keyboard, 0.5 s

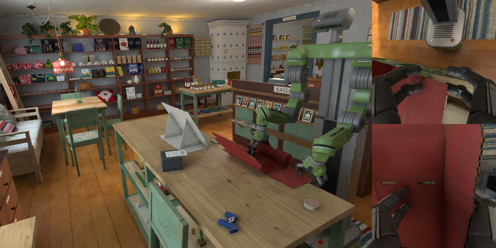R 410 598 1292, -7 100 -4, 89 9 45, 94, tips 18 -59 145, 18 51 147, -18 51 147, -18 -60 145. L 573 609 1019, 9 86 51, 54 38 -75, 45, tips 18 30 131, 18 -30 131, -18 -30 130, -18 30 131. Base. Camera 607, -1 29 96, 100 5 0

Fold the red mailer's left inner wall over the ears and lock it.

R> a8 r6 s4 i4 l7 x9 thumb 0 3 0 middle 0 -2 0 ring 0 0 1 L> a25 r64 w16 k2 j1
